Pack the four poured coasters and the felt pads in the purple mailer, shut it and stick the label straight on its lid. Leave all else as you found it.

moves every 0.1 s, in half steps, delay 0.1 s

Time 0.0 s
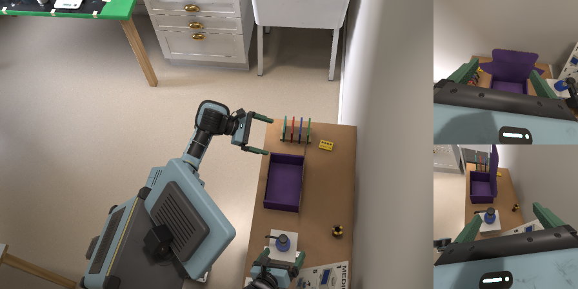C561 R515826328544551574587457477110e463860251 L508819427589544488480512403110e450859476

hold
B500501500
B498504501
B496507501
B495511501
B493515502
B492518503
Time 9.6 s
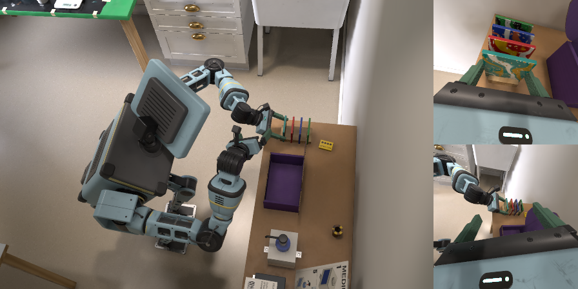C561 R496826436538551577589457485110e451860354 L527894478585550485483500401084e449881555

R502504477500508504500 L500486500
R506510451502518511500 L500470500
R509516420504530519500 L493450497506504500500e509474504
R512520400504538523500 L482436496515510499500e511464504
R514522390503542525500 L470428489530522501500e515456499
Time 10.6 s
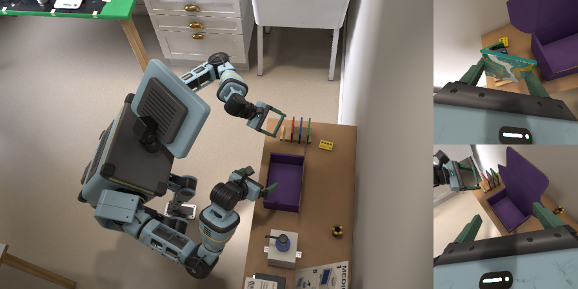C561 R501835393556564553575489435110e442864332 L520872468579559482448547429084e458866550

R507518413503534520500e473490458 L505478431571556499500e546452436
R504514438501524515500e476482463 L504480433571558499500
R501506468499512508500e486486480 L501484434568558500500
R502500490e496494494 L499488435566560499500
Re499496497 L498500437565564499500
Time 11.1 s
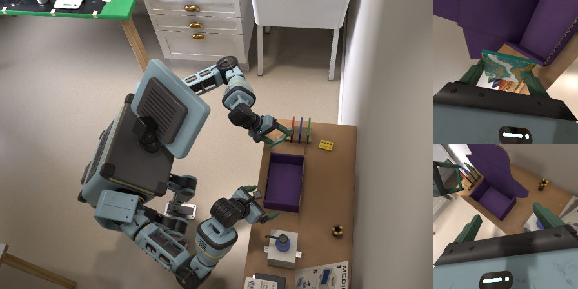C561 R502839375557571542559500419110e436861322 L520867449569570485430571505084e470853532

R499500502 L496510438560568499500
L491516439557570502500
L490516441559570503500
L492516441559570501500
L492518441557570502500
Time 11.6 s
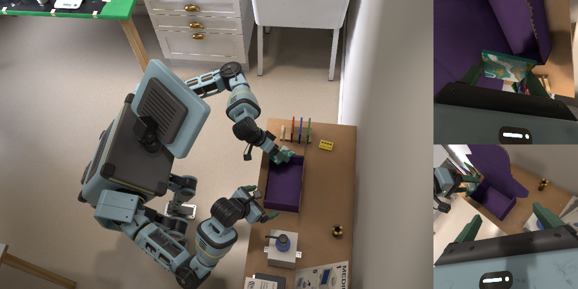C561 R502839376557571542559500420110e435861321 L518870433559580485459545579084e474845517

L492524441555570502500
L495530445551568502500
L498534454540554502500
L502532467527538502500
L503520482515520501500
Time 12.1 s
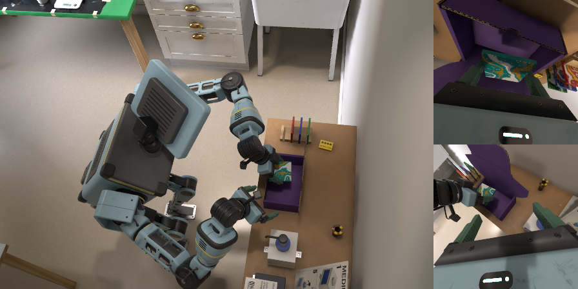C561 R502839375557571542559500420110e435861321 L517878418550586491512504599084e476841500

hold
L498500499500502500500
hold
L500502500
L504512500
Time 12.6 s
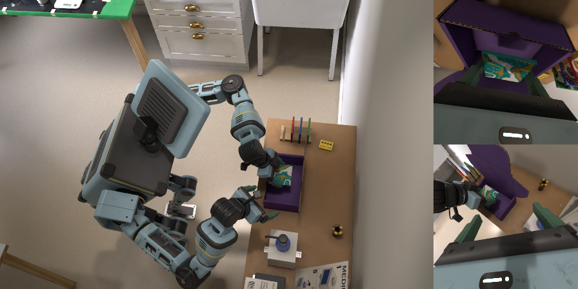C561 R502839376557571542559500420110e435861321 L517880417549587491519500598084e476841497

L511528500
L518548498
L523564496
L524568494
L521564495
